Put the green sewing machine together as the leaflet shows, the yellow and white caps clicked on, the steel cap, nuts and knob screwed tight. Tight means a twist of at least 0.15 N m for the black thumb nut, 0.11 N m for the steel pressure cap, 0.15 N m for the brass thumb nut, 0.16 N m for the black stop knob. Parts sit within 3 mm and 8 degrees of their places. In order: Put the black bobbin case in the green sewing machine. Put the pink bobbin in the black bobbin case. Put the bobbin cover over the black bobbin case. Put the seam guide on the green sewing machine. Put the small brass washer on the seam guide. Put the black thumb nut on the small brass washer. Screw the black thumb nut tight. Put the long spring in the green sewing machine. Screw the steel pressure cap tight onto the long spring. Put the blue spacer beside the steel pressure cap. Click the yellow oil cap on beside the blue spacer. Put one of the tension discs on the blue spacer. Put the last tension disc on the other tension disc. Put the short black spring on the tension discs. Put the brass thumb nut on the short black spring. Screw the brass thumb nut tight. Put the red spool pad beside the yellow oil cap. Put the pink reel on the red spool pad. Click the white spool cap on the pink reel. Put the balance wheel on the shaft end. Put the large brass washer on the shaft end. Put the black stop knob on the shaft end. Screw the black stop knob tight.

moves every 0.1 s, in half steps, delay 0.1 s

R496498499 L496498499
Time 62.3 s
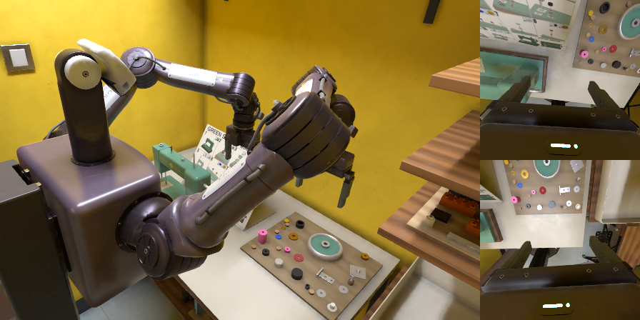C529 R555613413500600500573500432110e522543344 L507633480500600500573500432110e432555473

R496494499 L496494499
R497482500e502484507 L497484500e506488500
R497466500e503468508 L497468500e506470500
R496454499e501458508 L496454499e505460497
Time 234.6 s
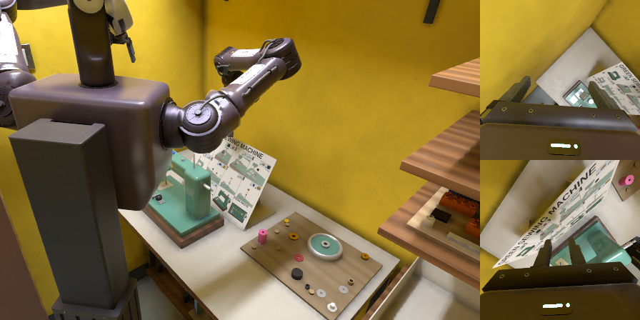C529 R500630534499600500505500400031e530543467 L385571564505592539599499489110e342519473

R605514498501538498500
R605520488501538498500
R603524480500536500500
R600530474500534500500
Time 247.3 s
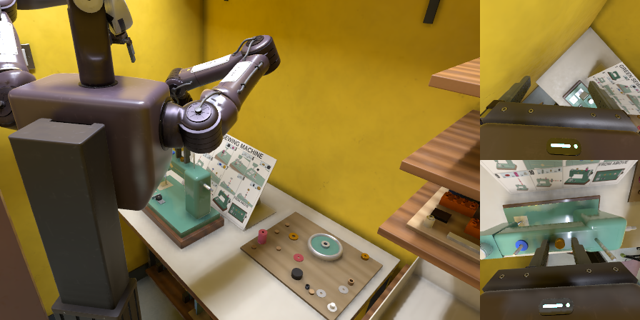C529 R454644504500600500569500427042e516543478 L385571564505592539599499489110e343519474

R501476498
R511464498500502500500
R525460497500506500500
R550472499500516500500
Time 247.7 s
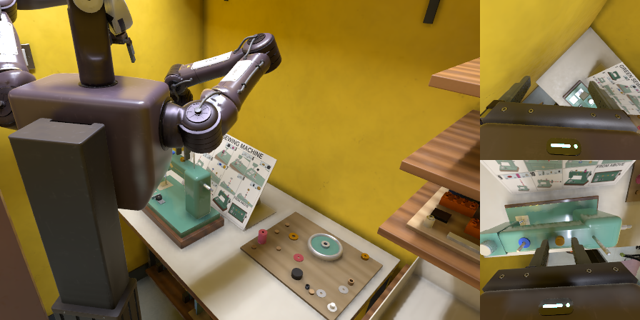C529 R455640504500600500568500427042e518541476 L385571564505592538599499489110e343519474

R581492500503526499500
R599510494501532498500e564514451
R605522488501536498500e561520449
R598536480502538497500
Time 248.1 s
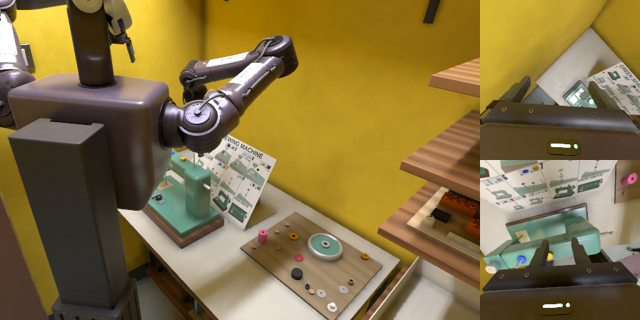C529 R471637504501600501554500416042e530542466 L385571564505592539599499489110e343519474

R588546473502538497500
R579556465500538496500
R572566461500538496500
R566572457499536497500
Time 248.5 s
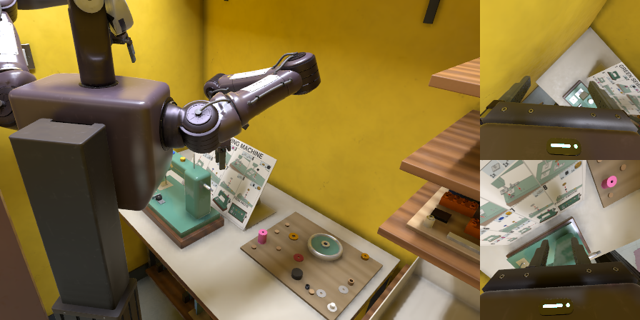C529 R491648499503600501528500404042e542550455 L385571564505592539599499489110e343519474

R563572453501536498500e540570449
R565566447502538497500e538578437
R568558442500538496500e534570424
R569550440500538496500e527558417
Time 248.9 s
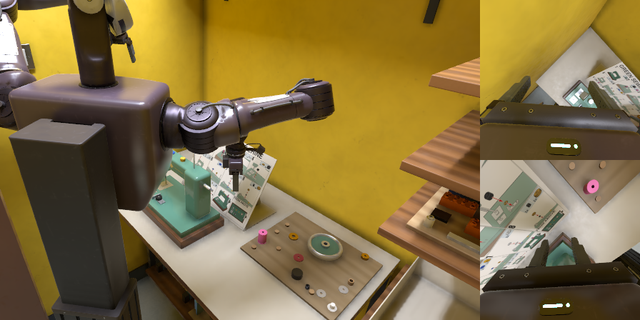C529 R506664488505600500499500400042e552565442 L385571564505592538599499489110e343519474

R571544436499538497500e519544410
R571536436499536497500e508534406
R572532435499536497500e501528406
R576528432499538497500e496516410
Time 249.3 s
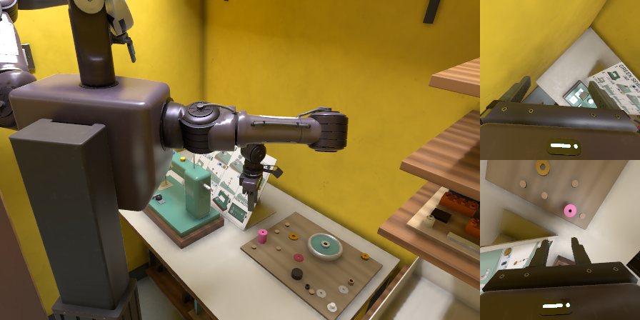C529 R522674475507600498470500404042e556576421 L386571564505592539599500489110e343519474

R577522431498538496500e490506415
R578518429498538496500e486498425
R577516431499538497500e482492432
R578514429498536496500e481492440
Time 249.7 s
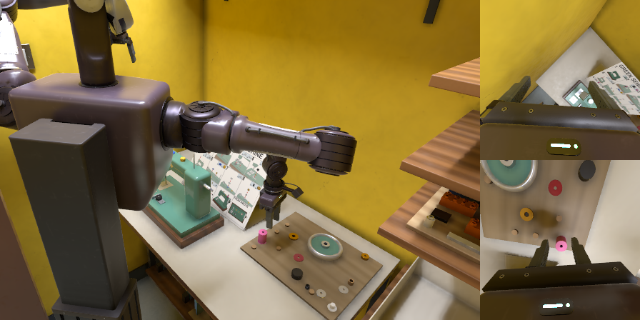C529 R540680460507600495444500417042e553578400 L386571564505592539599500489110e343519474

R579514432499536497500e481494445
R578516429499538497500e481496452
R578514426497538498500e483500463
R578514429497538498500e488500474
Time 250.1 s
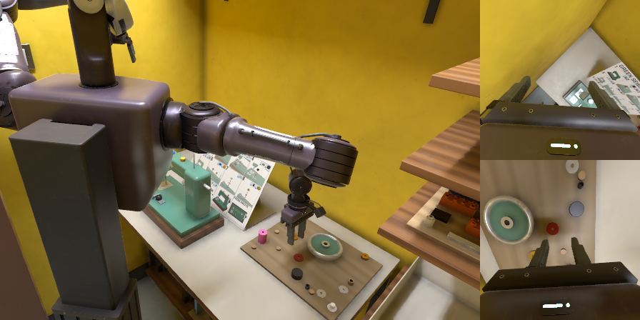C529 R560684442507599491420500439042e548576385 L386571564505592539599500489110e343519474

R577514431498538496500e491500485
R576514430497538498500e495502490
R578514429498538499500e498504496
R575522434498534499500e505508510
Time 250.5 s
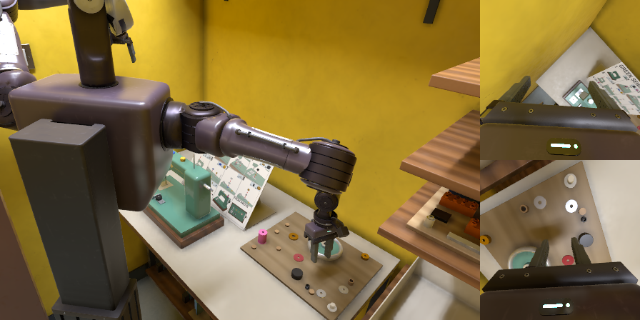C529 R576687429505599487408500462042e546577382 L386571564505592539599500489110e343519474

R568532439497532498500
R551536454498524499500
R526532474499512497500
R508522491499504497500
